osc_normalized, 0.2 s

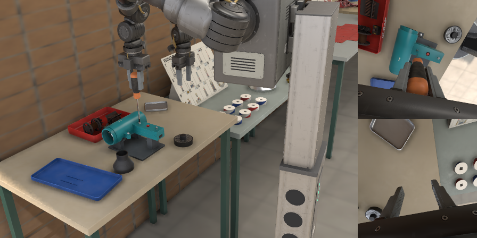R 469 -321 151, 0 0 -100, -19 -98 0, 56. L 500 22 249, 1 0 -100, -100 6 -1, 29. Base. Camera -276 1201 791, 41 -80 -44, -90 -44 -4

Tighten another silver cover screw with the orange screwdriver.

[0.000, 0.000, 0.000, 0.000, 0.000, 0.000, -0.02, -0.002, 0.002, 0.000, -0.008, 0.008, -0.697, 1.00, 0.000, 0.000, 0.000]
